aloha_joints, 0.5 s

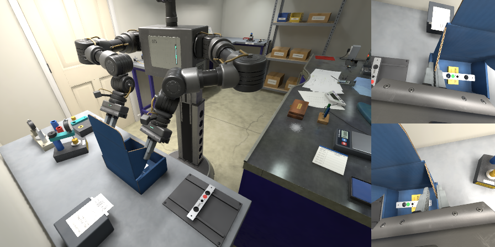R joints 93 -6 -96 85 -84 -37 0, 610 42 179, 64 1 -77, 1 -100 0, 19. L joints 89 46 -94 109 -61 -30 -45, 620 265 158, 58 -11 -81, -19 -98 0, 2. Torso joints 839. Base. Camera 919 635 597, -69 -45 -56, -53 85 -3
[1.551, 0.801, -1.647, 1.903, -1.057, -0.526, -0.789, 0.02, 1.621, -0.103, -1.683, 1.482, -1.460, -0.638, 0.001, 0.17, 0.839, 0.000, 0.000, 0.000]

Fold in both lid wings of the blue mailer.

[1.533, 0.788, -1.656, 1.902, -1.055, -0.563, -0.754, 0.00, 1.620, -0.099, -1.715, 1.499, -1.409, -0.650, -0.024, 0.30, 0.846, 0.000, 0.000, 0.000]
